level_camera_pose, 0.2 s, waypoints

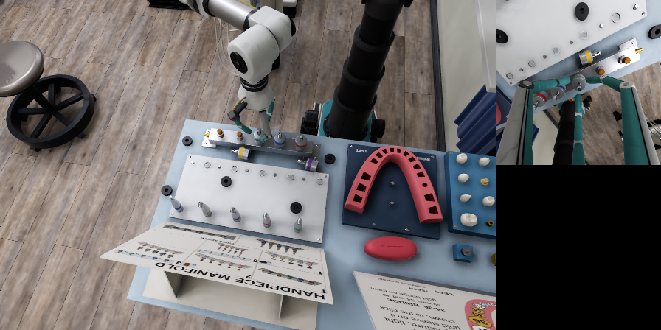R -29 791 501, 0 100 0, -39 0 92, 39, tips 0 -26 199, 23 13 199, -22 13 199. Base. Camera 868, -7 89 45, 100 8 0
R493698375500600500461500592039t500500500i500500500m500500500 B500500500

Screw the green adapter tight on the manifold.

R493699375500600500461500592039t500501500i501499500m500499500
